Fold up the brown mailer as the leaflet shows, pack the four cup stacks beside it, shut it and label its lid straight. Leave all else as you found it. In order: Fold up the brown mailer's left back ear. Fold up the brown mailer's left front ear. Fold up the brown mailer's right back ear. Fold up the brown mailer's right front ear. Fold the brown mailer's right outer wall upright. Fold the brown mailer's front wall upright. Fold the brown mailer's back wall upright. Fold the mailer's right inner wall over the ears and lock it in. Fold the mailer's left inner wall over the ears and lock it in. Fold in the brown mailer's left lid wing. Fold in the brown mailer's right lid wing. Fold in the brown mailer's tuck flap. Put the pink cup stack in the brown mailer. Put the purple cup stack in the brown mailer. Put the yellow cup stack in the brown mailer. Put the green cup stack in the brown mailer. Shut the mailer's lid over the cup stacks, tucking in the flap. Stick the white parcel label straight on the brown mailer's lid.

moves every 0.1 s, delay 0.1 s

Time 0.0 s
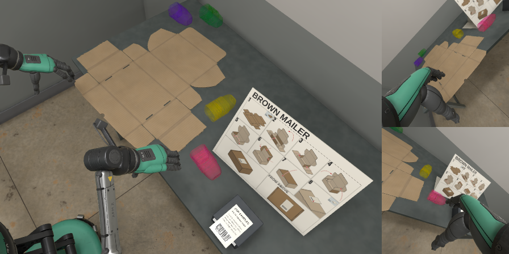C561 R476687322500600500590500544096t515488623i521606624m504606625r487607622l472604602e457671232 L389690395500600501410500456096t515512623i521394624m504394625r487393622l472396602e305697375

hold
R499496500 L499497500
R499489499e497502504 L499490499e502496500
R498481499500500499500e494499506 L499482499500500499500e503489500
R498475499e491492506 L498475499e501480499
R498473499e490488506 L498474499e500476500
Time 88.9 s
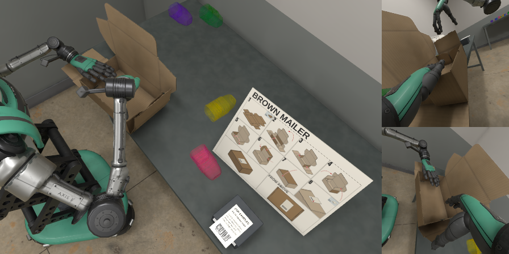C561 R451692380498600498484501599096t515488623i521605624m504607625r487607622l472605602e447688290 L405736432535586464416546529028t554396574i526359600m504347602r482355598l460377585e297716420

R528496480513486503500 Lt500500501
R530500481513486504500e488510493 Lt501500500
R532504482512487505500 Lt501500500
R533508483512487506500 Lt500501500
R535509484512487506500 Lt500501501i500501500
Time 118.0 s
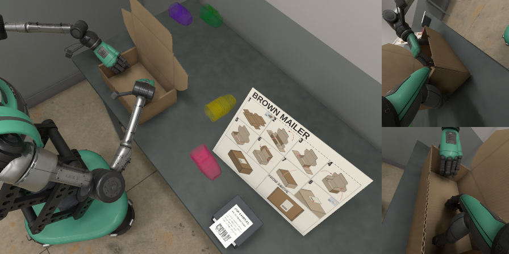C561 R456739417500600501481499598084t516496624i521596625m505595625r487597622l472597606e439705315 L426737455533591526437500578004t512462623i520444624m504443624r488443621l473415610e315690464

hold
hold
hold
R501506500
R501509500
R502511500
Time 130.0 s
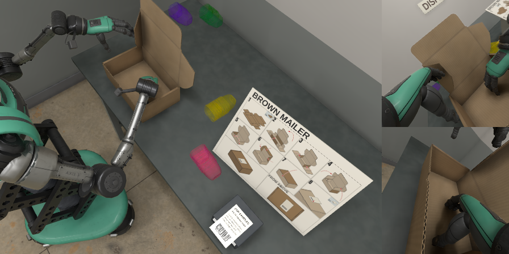C561 R459740420501600501483499599085t516494624i520596625m505593624r487597622l472597606e439704318 L433698456545588513415547477096t515512623i521393624m504393625r488393622l472396602e323715436

L475497535498517505500i500501500
L480498542499517504500
L488499536499514502500
L496500519
L501501505
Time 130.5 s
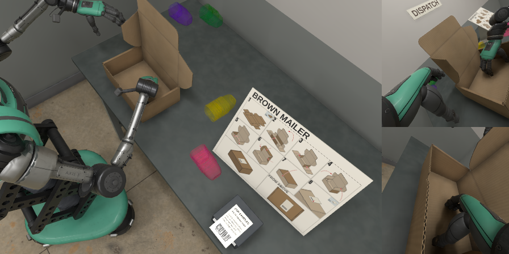C561 R459740420501600501483499599085t516494624i520596625m505593624r487597622l472597606e439704318 L422697472541591500409541501096t515512623i521394624m504393625r488393622l472396602e312704451

hold
hold
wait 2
L502500500
hold
hold
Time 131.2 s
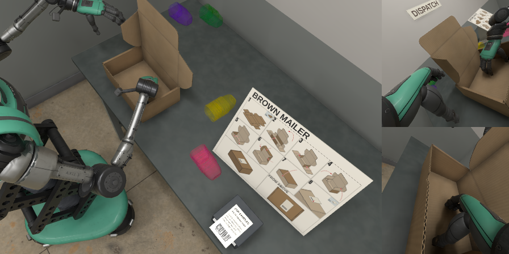C561 R459740420501600501483499599085t516494624i520596625m505593624r487597622l472597606e439704318 L422697472541591499409541501096t515512623i521394624m504393625r488393622l472396602e312703452

hold
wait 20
R501493498498501501500 L483502491500502500500
R501472497 L467503479500505500500e466505484
R500453499500501500500t499501500 L467502467500507500500
R499448497501501500500t499497500i500503500m500502500r500502500l500503499 L478501459500508500500t500492502i500508502m500503500r500503500l500502501
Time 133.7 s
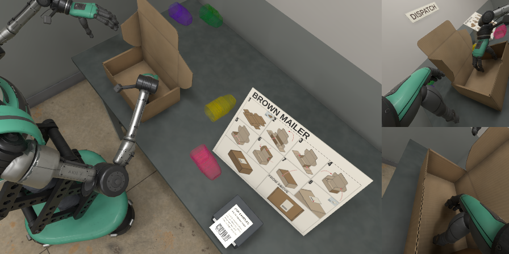C561 R459733419500600500484501599084t516498624i521596625m504597625r487597622l472597606e440703318 L414698467541591498409541505096t515512623i521394624m504393625r488393622l472396602e305704449

R502452493502501501500t500492499i500505500m500508500r500508500l500507497 L496503457500508503500t500491502i500509502m500506500r500505500l500503502
R508459487503502501500t500491499i500506500m500509500r500509500l500507496 L513506460500507506500m500505500
R516471476506502501500i500506499 L531510468501506510500i500503500m500505500r500504500
R523480467510502501500t500497499i500504499m500503500r500503500 L543514475502505513500t500499500m500505500r500505500l500503501e554499518
R527485460512502502500 L548516478503504515500t500497500i500501500m500501500l500503502e565499513
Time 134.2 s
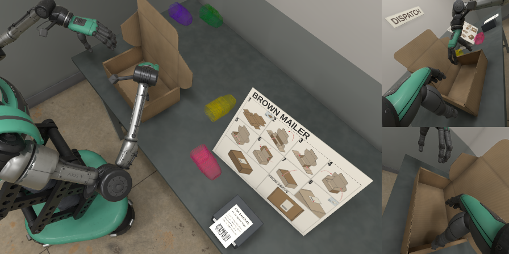C561 R463711412500600507487493599096t515488623i521604625m504606625r487606622l473601604e445698314 L418701447530595494406531516087t515503625i521403626m504400625r488399622l472399604e307705448

R528487457513502502500l499503498 L550516478503503515500t500490501i500505501m500502500
R528488456513502502500 L549517479503503515500t500499500i500501500l500500501
R528488457512502502500 L546519481503503514500t500503500i500499500m500502500l500501500
R529488459512502502500e485501472 L535528486503503510500t500506499
R529490462513502502500e485504480 L522538491502502506500
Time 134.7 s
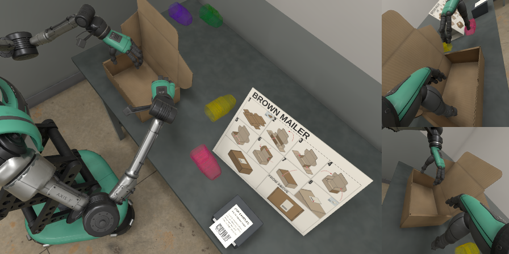C561 R477704391498595530491470595096t515488623i521605625m504606625r487607622l473601604e440697292 L442711437504600499403504523083t515501625i521404626m504403625r488403622l472404606e340702451

R531494471513502501500 L509547496
R535497482513502501500 L502550499
R541502496514502501500 L499544500
R545506506515503501500 L499535500
R546509512515503501500 L500524500
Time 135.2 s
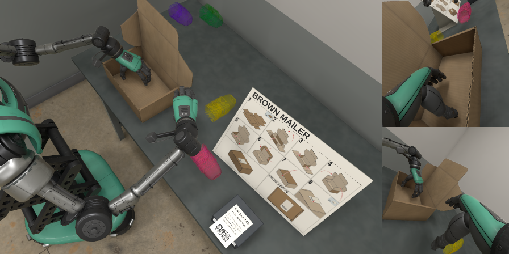C561 R496702381497584554495446584096t515488623i521605625m504606625r487607622l473601604e436700290 L446733436500600500403501524085t515503624i521403626m504403625r488403622l473406607e342705446

R543509513513503501500 L500516500
R527505510508502500500 L500508500
R510502505
hold
hold
